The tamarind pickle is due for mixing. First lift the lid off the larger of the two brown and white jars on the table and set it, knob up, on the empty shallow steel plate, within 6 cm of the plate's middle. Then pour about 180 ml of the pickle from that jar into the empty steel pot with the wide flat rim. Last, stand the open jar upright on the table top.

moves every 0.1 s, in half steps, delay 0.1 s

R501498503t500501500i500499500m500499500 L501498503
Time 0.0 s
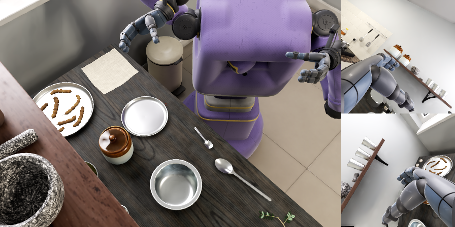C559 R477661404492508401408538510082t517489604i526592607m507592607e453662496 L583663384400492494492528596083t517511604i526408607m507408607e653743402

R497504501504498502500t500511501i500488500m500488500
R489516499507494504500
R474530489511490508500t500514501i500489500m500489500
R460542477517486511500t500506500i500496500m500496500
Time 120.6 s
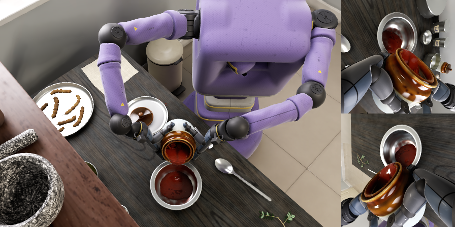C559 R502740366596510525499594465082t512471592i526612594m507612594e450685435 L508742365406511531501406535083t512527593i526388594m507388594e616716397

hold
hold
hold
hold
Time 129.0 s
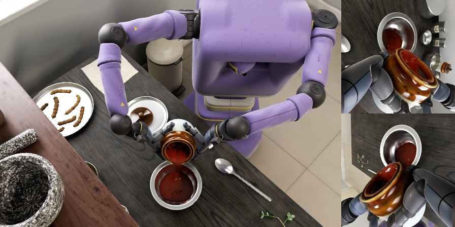C559 R502740366596510525499594465082t512471592i526612594m507612594e450685435 L508742365406511531501406535083t512527593i526388594m507388594e616716397

hold
hold
hold
hold
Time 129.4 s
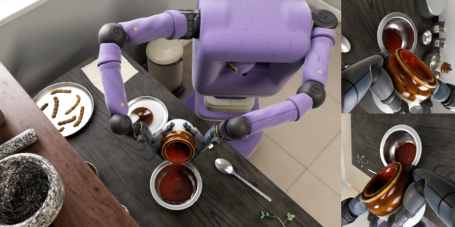C559 R502740366596510525499594465082t512471592i526612594m507612594e450685435 L508742365406511531501406535083t512527593i526388594m507388594e616716397

hold
hold
hold
hold
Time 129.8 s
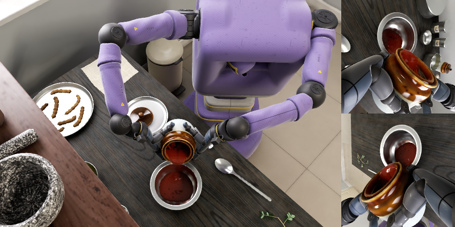C559 R502740366596510525499594465082t512471592i526612594m507612594e450685435 L508742365406511531501406535083t512527593i526388594m507388594e616716397

hold
hold
hold
hold
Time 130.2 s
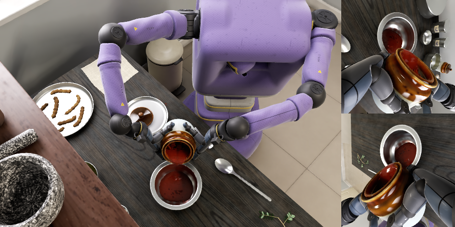C559 R502740366596510525499594465082t512471592i526612594m507612594e450685435 L508742365406511531501406535083t512527593i526388594m507388594e616716397

hold
hold
hold
hold
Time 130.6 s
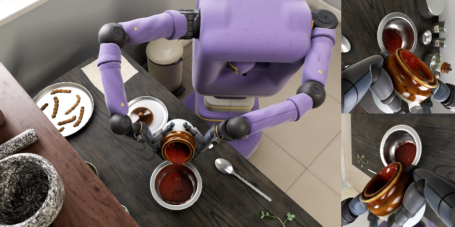C559 R502740366596510525499594465082t512471592i526612594m507612594e450685435 L508742365406511531501406535083t512527593i526388594m507388594e616716397

hold
hold
hold
hold
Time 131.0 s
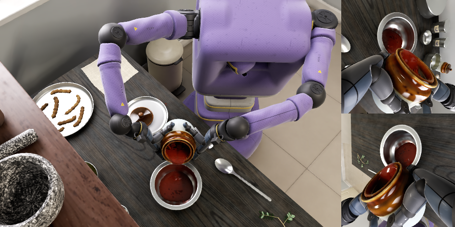C559 R502740366596510525499594465082t512471592i526612594m507612594e450685435 L508742365406511531501406535083t512527593i526388594m507388594e616716397

hold
hold
hold
hold
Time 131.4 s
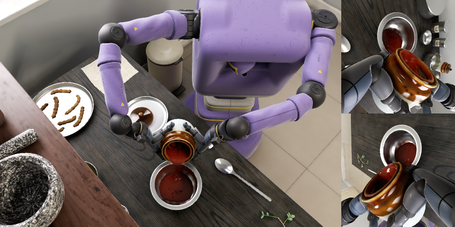C559 R502740366596510525499594465082t512471592i526612594m507612594e450685435 L508742365406511531501406535083t512527593i526388594m507388594e616716397

hold
hold
hold
hold
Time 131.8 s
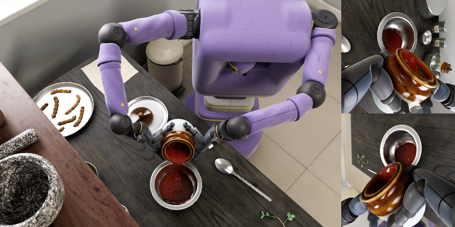C559 R502740366596510525499594465082t512471592i526612594m507612594e450685435 L508742365406511531501406535083t512527593i526388594m507388594e616716397

hold
hold
hold
hold
